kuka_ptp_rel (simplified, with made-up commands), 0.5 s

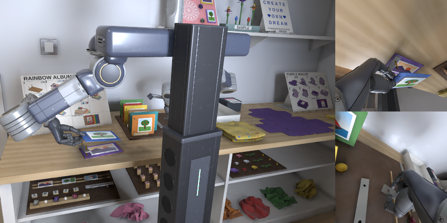R joints 60 67 -109 99 22 -82 92, 490 -321 28, -2 -13 -99, 78 -62 7, 8, tips 18 30 107, 18 62 108, 6 43 69, -10 40 61, -21 40 55. L joints 79 60 -96 84 104 -100 79, 325 231 82, -41 -91 -11, 7 -16 99, 0, tips 15 -41 125, 24 -52 126, 7 -54 125, -10 -43 56, -22 -41 51. Torso joints 581. Base. Camera -763 532 556, 79 -53 -30, -54 -84 6

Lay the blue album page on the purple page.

R: PTP_REL {A1 0.28, A2 5.56, A3 2.95, A4 16.73, A5 5.33, A6 -4.51, A7 -5.80}
R: GRIP(0.0)
R: SET_middle({middle_x 0.0, middle_y 0.5, middle_z -1.0})
R: SET_ring({ring_x 0.1, ring_y 0.9, ring_z -1.2})
R: SET_little({little_x -0.5, little_y 1.0, little_z -2.3})
L: PTP_REL {A1 -0.05, A2 -0.02, A3 -0.01, A4 -0.07, A5 -0.02, A6 0.01, A7 -0.02}
